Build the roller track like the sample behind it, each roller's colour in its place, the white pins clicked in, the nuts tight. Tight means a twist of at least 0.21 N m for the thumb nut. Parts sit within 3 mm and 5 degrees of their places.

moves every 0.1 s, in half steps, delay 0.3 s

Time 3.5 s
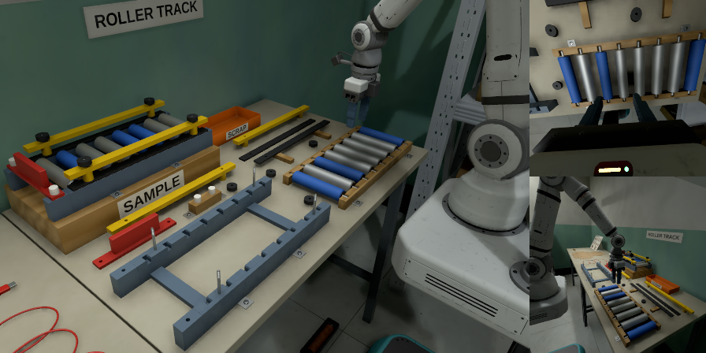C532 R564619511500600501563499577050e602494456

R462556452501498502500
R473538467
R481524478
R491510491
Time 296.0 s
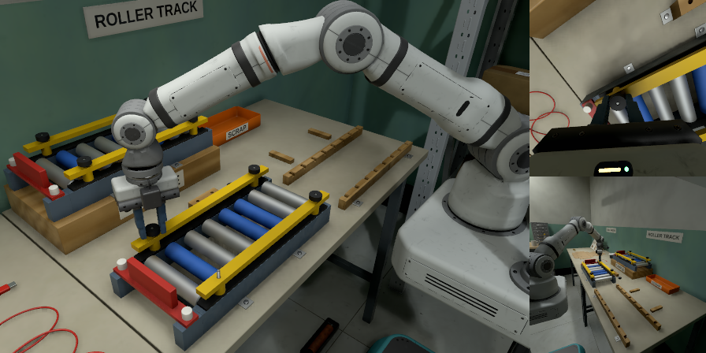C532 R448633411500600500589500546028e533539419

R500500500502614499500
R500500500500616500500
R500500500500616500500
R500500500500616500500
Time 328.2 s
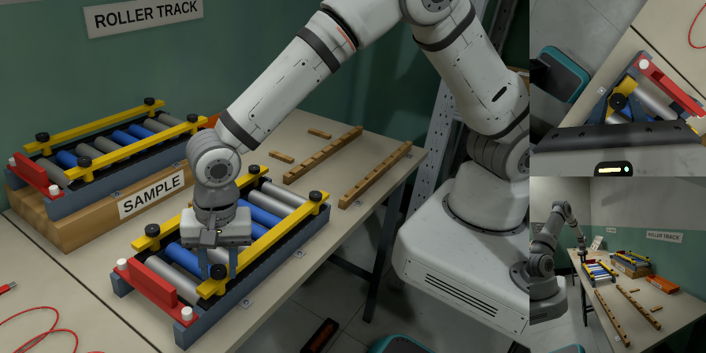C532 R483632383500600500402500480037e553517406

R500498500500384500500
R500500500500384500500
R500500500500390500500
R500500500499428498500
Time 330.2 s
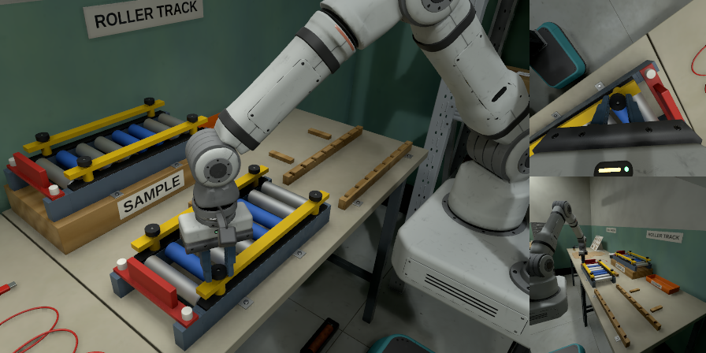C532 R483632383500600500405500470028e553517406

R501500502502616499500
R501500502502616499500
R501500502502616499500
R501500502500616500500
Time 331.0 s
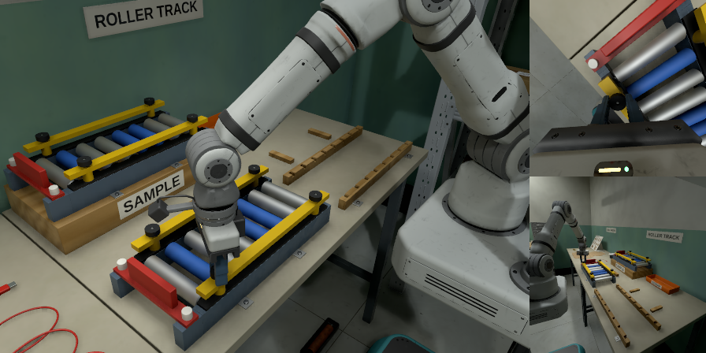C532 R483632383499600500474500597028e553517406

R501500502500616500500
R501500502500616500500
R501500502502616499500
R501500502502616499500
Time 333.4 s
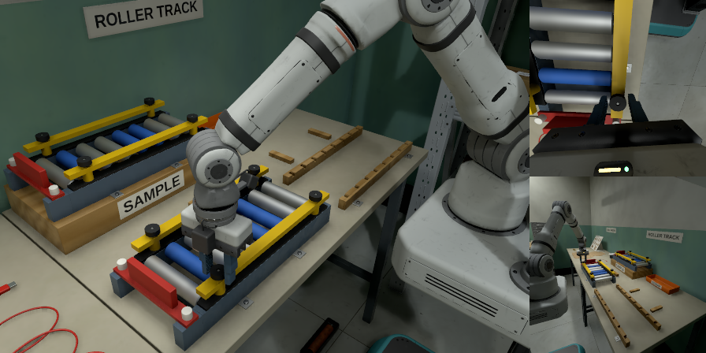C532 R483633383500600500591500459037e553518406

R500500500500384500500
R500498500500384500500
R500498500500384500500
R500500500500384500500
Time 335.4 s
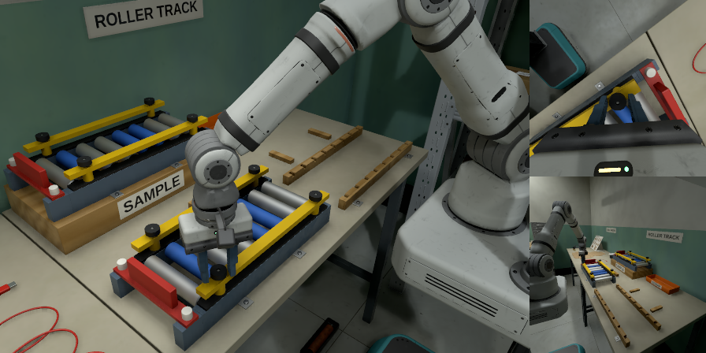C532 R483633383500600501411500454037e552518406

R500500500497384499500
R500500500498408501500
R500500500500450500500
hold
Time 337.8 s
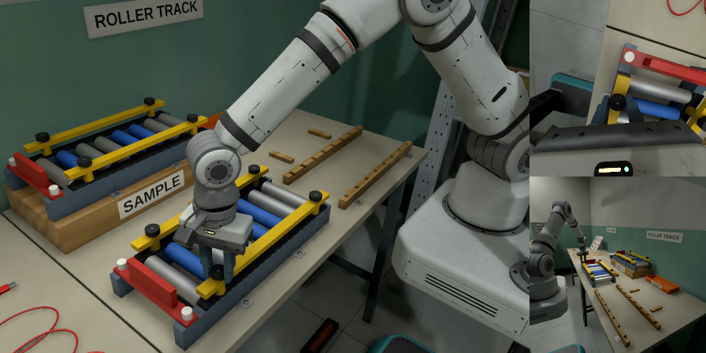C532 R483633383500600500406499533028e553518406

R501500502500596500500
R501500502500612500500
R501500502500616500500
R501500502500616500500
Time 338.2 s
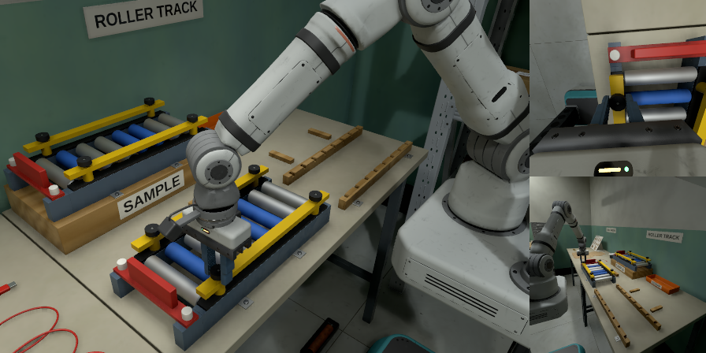C532 R483633383499600500426499567028e553518406

R501500502499610498500
R501500502499586498500
R501500502500558500500
R501500502500542500500
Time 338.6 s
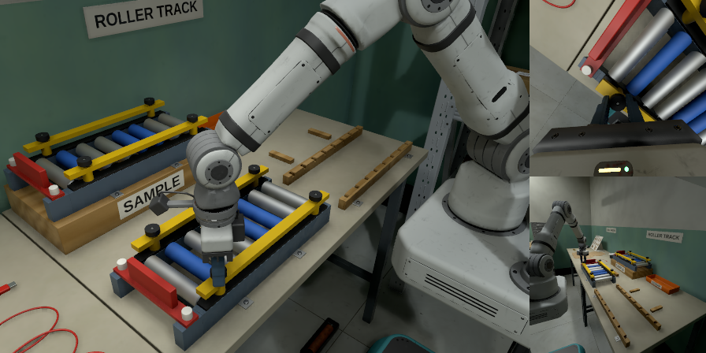C532 R483633383499600500496500600028e553518406

R501500502500538500500
R501500502500538500500
R501500502500544500500
R501500502500568500500
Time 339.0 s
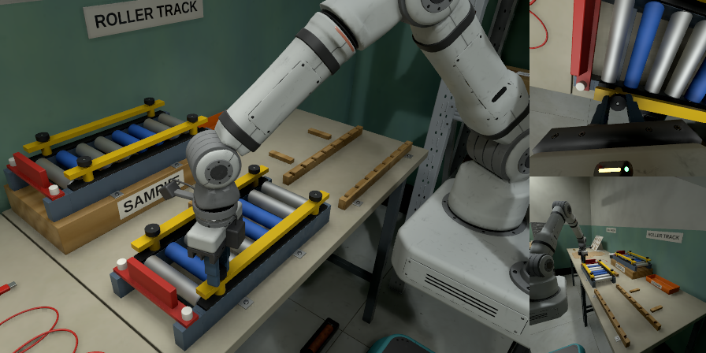C532 R483633383499600500536500593028e553518406

R501500502500596500500
R501500502500612500500
R501500502500616500500
R501500502500616500500
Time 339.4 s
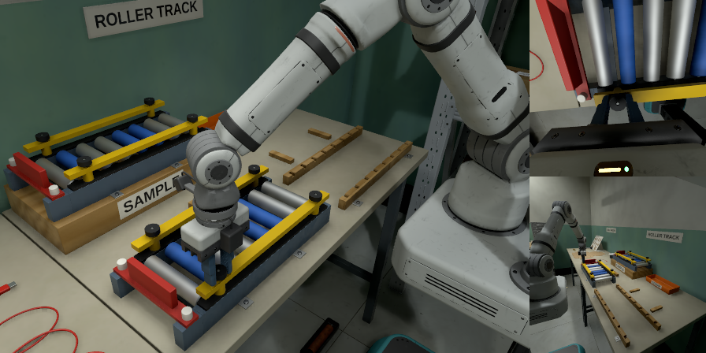C532 R483633383499600500570500572028e553518406

R501500502500616500500
R501500502500616500500
R501500502500616500500
R501500502500616500500
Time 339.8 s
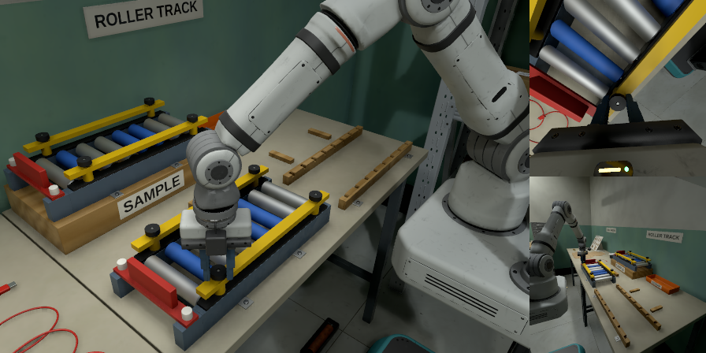C532 R483633383499600500600501500028e553518406

R501500502500608500500
R501500502499570498500
R501500502499530498500
hold
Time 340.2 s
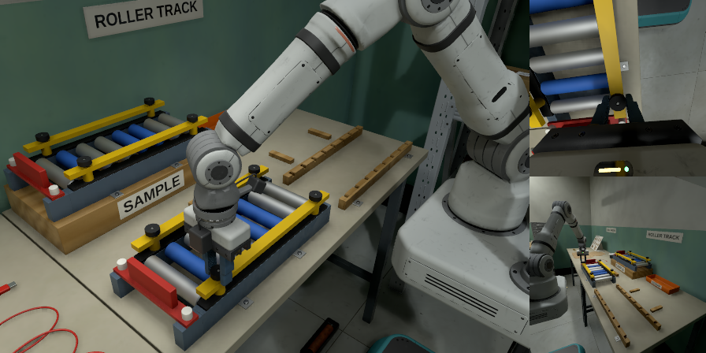C532 R483633383499600500569501428028e553518406

hold
R501500502500488500510
R501500502500470500509
R500500500499436498500
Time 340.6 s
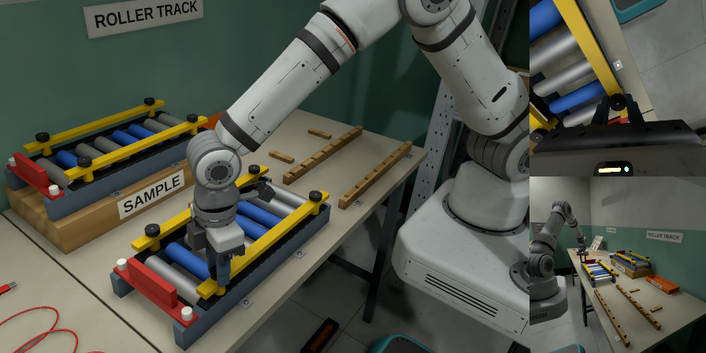C532 R483633383499600500552501414028e553518406

R500498500499404498500
R500500500500386500500
R500500500500382500500
R500500500500382500500
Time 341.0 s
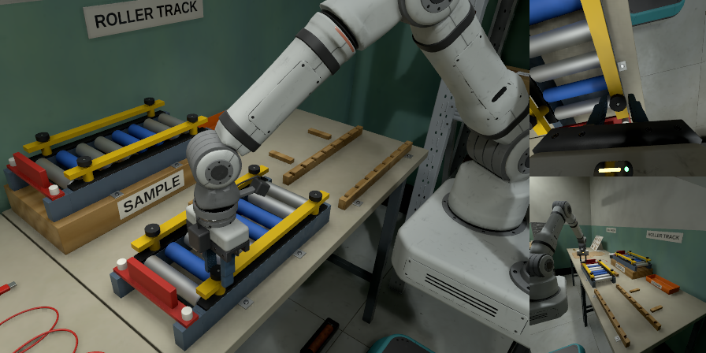C532 R483633383500600500575500433037e552518406

R500500500500384500500
R500498500500384500500
R500498500500382500500
R500500500499382498500
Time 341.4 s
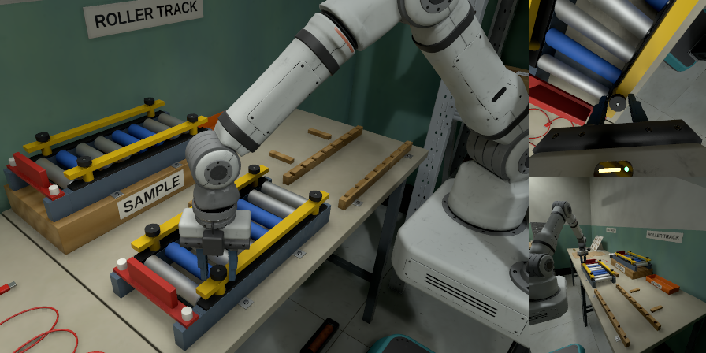C532 R483633383500600501600500509037e552518406

R500500500499382498500
R500500500500382500500
R500500500500382500500
R502500499500384500500
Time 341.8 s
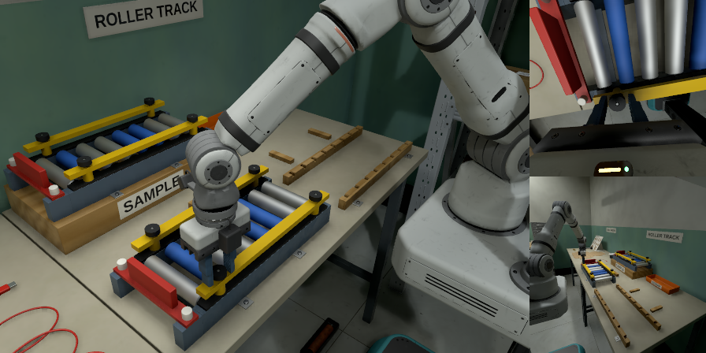C532 R483633383500600500562500578037e552518406

R500500500500384500500
R500500500500382500500
R500498500500382500500
R500498500499382498500
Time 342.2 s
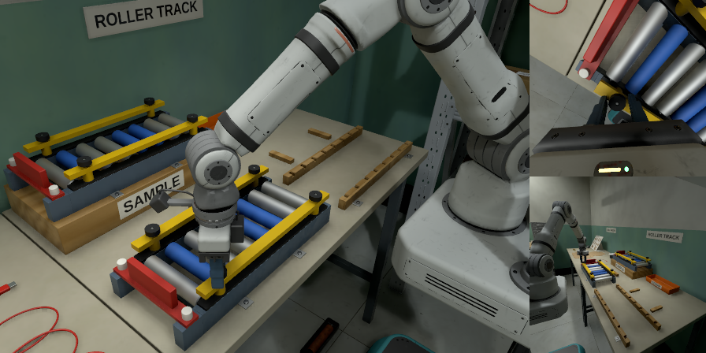C532 R483633383500600501485499599037e552518406

R500500500499382498500
R500500500500382500500
R500500500498390501500
R500500500498428501500
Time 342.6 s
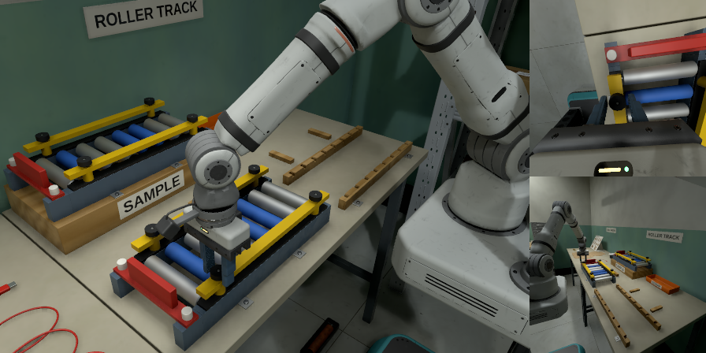C532 R483633383500600500418500557037e552518406

R501500502
hold
hold
hold
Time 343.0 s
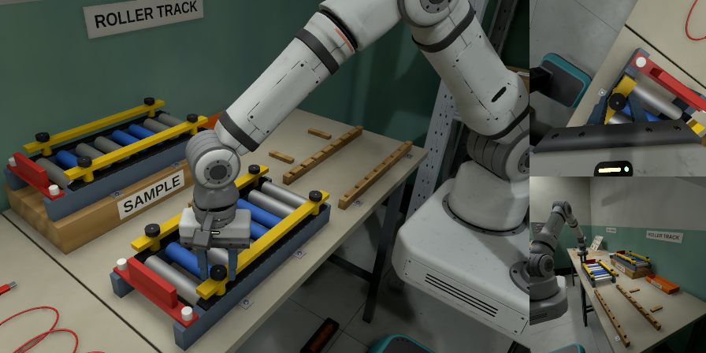C532 R483633383500600500400500498037e552518406

R500500500500514500482
R500500500500534500500
R500500500502568499500
R500500500502598499500
R500500500500614500500
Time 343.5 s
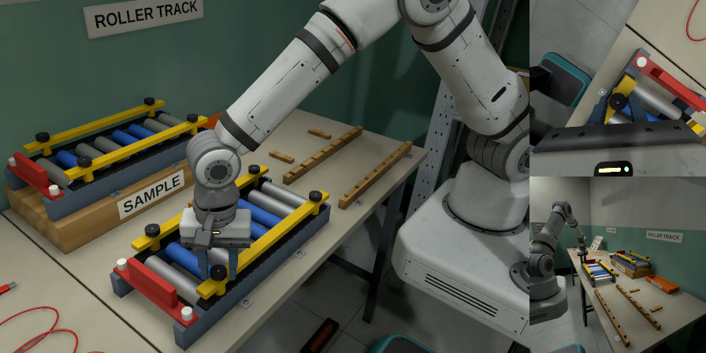C532 R483633383500600500400500501036e552518406

R500500500500616500500
R500500500500616500500
R498500501500618500500
R498500501502618499500
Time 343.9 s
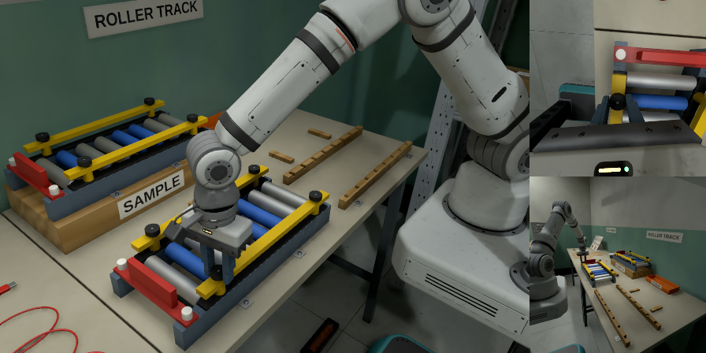C532 R483633383500600500418500557029e552518406

R498500501502614499500
R498500501500594500500
R498500501500570500500
R497500504500546500500
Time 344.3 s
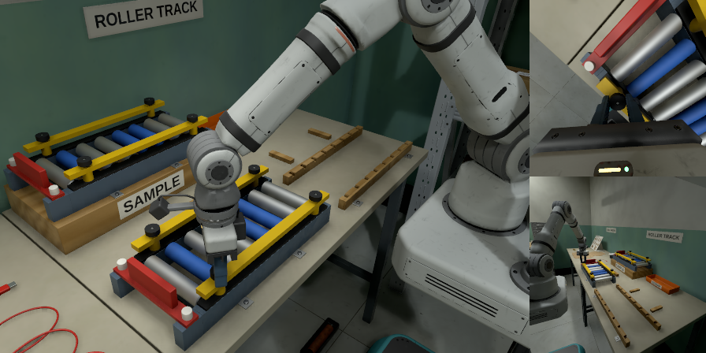C532 R483633383500600500485500599029e552518406

R500500500500484500500
hold
hold
hold
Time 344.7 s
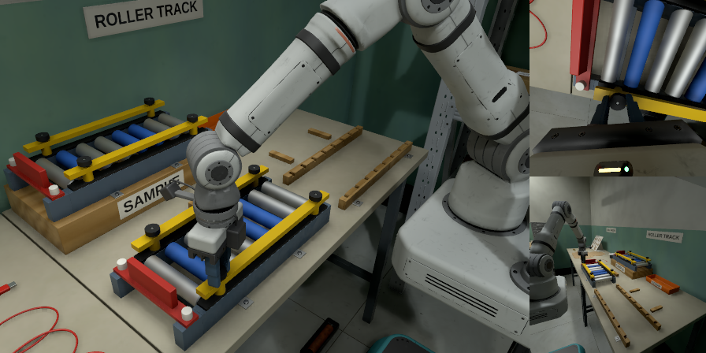C532 R483633383500600500536500593029e552518406

hold
R500500500500512500500
R500500500500524500500
R500500500500532500500
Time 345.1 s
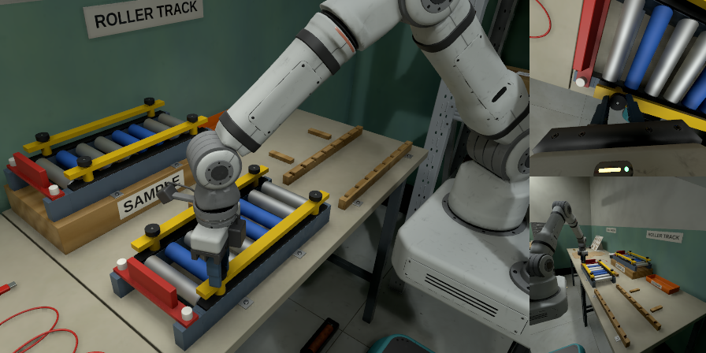C532 R483633383500600500523500597029e553518406

R500500500500530500500
R500500500500520500500
hold
hold
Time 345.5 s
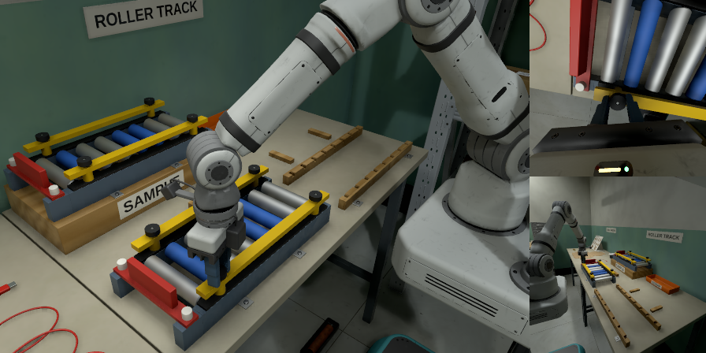C532 R483633383500600500538500592029e553518406

R500500500500514500500
R500500500500528500500
R501500502500536500500
R501500502500536500500
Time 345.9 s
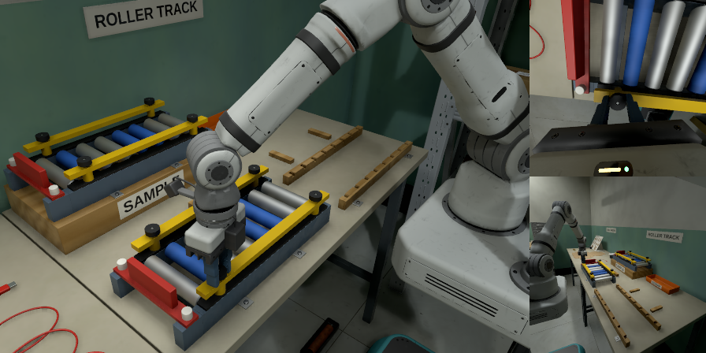C532 R483633383500600500544500590029e553518406

R501500502500536500500
R501500502500532500500
R501500502500522500500
hold
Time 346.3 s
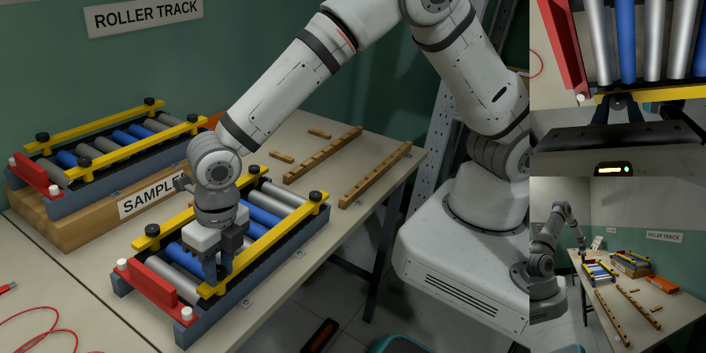C532 R483633383500600500564500577029e553518406

hold
hold
R501500502500516500500
R501500502500532500500
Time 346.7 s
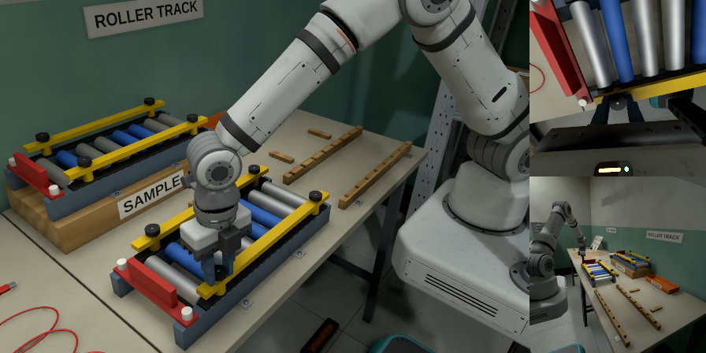C532 R483633383499600500573500568029e553518406

R501500502500540500500
R501500502500538500500
R501500502500526500500
hold
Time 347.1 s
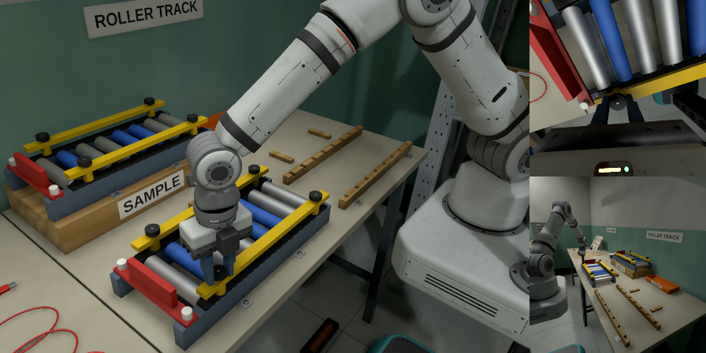C532 R483633383499600500582500557029e553518406

hold
hold
hold
R501500502500516500500
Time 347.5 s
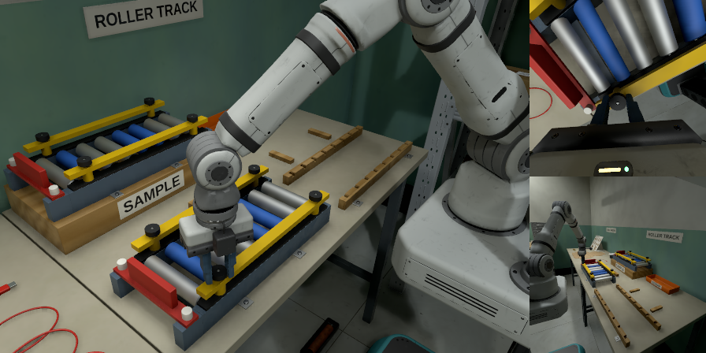C532 R483633383499600500590500544029e553518406

R501500502500534500500
R501500502500544500500
R501500502500542500500
R501500502500528500500
hold
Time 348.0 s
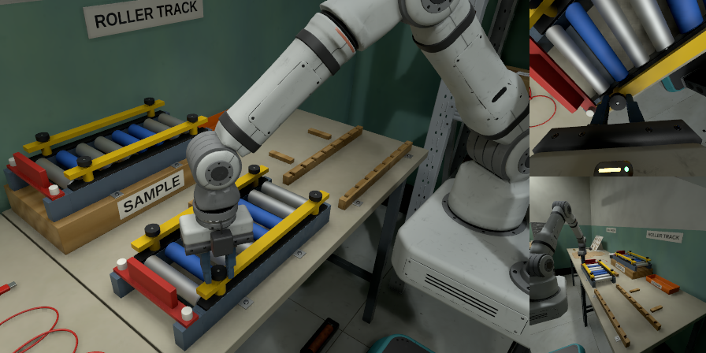C532 R483633383499600500595500531029e553518406

hold
hold
R501500502500502500511
hold
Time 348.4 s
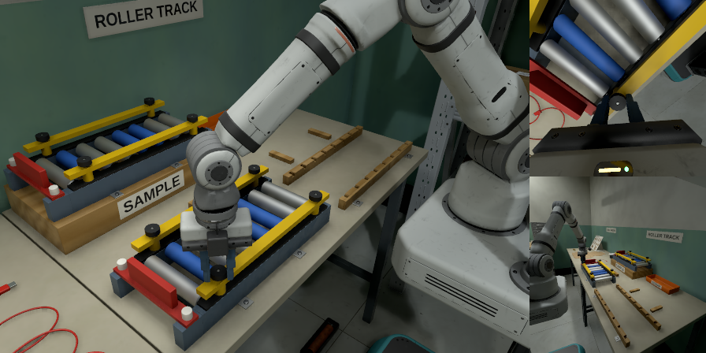C532 R483633383499600500599501516029e553518406

hold
hold
hold
hold
R501468502
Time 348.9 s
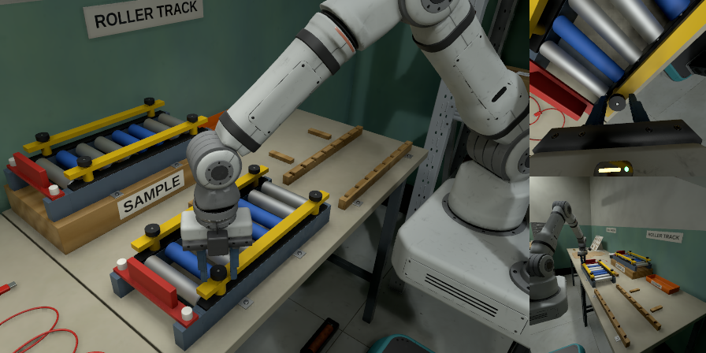C532 R483633383499600500599500515040e553518406

R503432505
R512402523
R524396544
R538408573
R550430591
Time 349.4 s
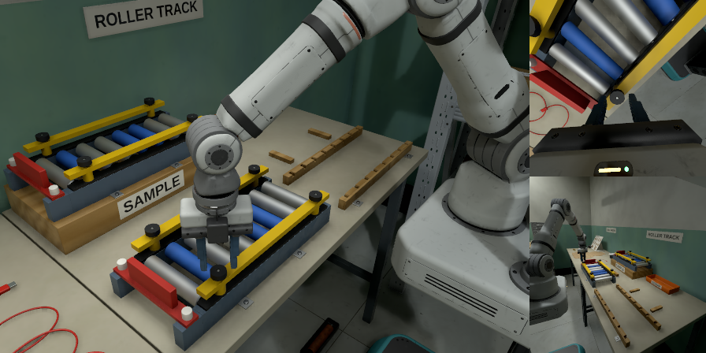C532 R483625384499600500599501515040e555515407

R559456607
R561474612
R563488616
R563496616
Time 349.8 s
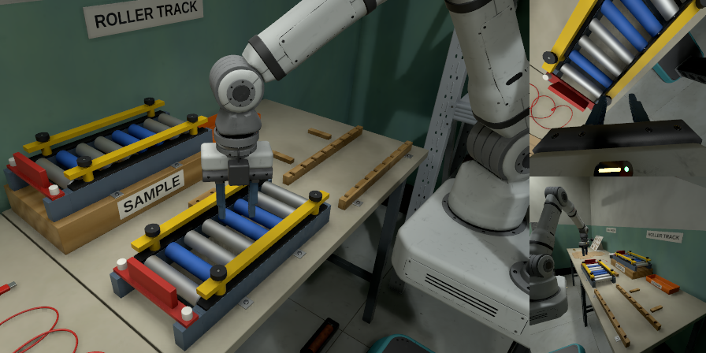C532 R492608399499600500599501515040e568504416

R563500616
R563500616
R563500616
R563500618
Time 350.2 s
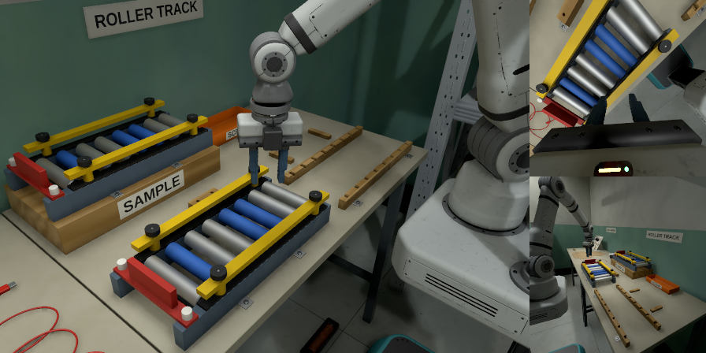C532 R505606421499600500599501515040e581496425

R563502618
R563502618
R563500616
R563500616
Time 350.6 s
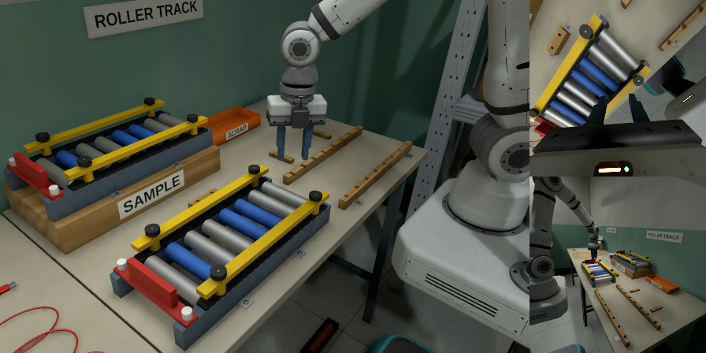C532 R519606444499600500599501515040e592492432

R561500615
R559502611
R551502597
R542502577
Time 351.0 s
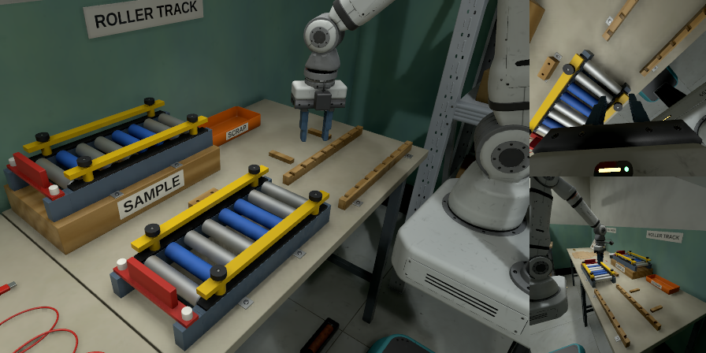C532 R532606467499600500599501515040e599491437

R528500555
R518500538
R509500520
hold
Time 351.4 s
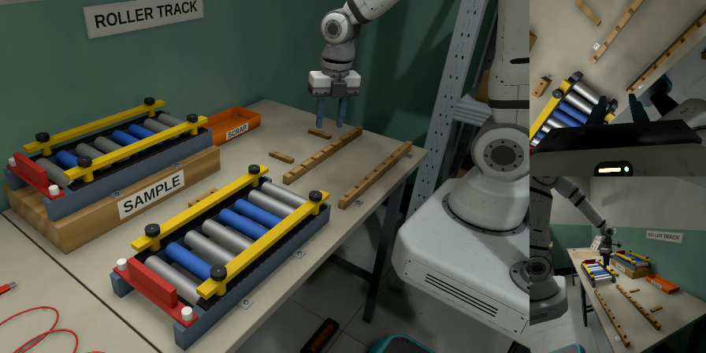C532 R543606484499600500599501515040e602491441

hold
hold
hold
hold
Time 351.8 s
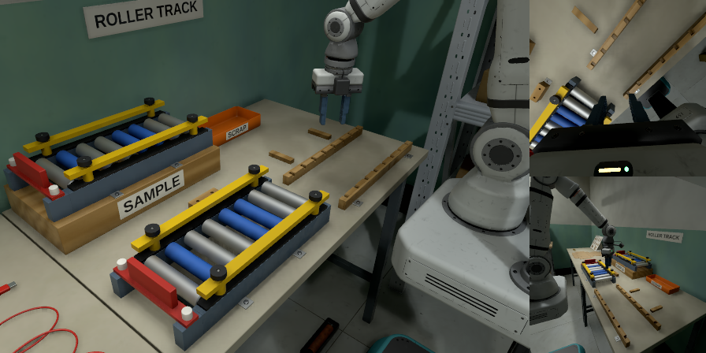C532 R545606488500600500599500515040e602491442

hold
hold
hold
hold
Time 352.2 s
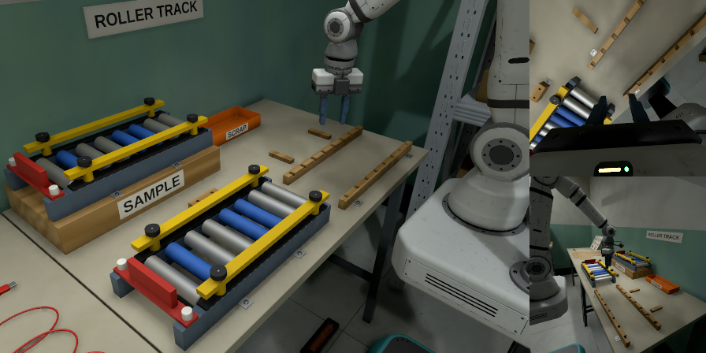C532 R545606488500600501599500515040e602491442

hold
hold
hold
hold
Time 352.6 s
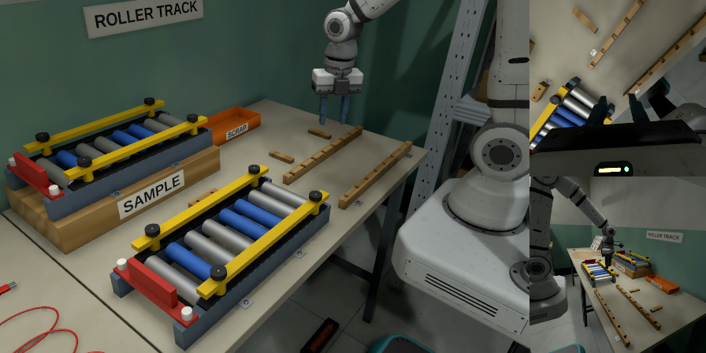C532 R545606488500600501599500515040e602491442

done
